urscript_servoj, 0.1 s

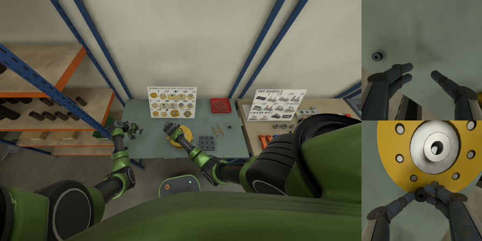R joints -30 5 77 -16 -45 -154, 502 -1 905, -1 0 -100, -98 -21 1, 17, tips 0 -21 143, 12 13 146, -12 13 146. L joints 14 10 73 40 -77 96, 542 264 919, 0 0 -100, 45 -89 0, 35, tips 0 26 145, 12 -25 147, -12 -26 147. Torso joints 839. Base. Head -11 60. Camera 100 -12 1827, 49 -9 -87, -19 -98 0
servoj([-0.5274, 0.0922, 1.3507, -0.2808, -0.7935, -2.6915]) # right
rq_move(221) # right
set_thumb([0.000, -0.021, 0.143]) # right
set_index([0.012, 0.013, 0.146]) # right
set_middle([-0.012, 0.013, 0.146]) # right
servoj([0.2434, 0.1802, 1.2800, 0.7010, -1.3390, 1.6742]) # left
rq_move(185) # left
set_thumb([0.000, 0.026, 0.145]) # left
set_index([0.012, -0.025, 0.147]) # left
set_middle([-0.012, -0.026, 0.147]) # left
set_torso([0.839])
set_base([0.000, 0.000, 0.0000])
set_head([-0.1862, 1.0496])

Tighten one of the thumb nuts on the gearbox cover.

servoj([-0.5965, 0.1438, 1.2879, -0.6075, -1.0229, -2.0601]) # right
rq_move(251) # right
set_thumb([0.000, -0.001, 0.135]) # right
set_index([0.012, -0.006, 0.137]) # right
set_middle([-0.012, -0.006, 0.137]) # right
servoj([0.2439, 0.1792, 1.2809, 0.7012, -1.3392, 1.6738]) # left
rq_move(186) # left
set_thumb([0.000, 0.027, 0.145]) # left
set_base([0.000, 0.000, 0.0001])
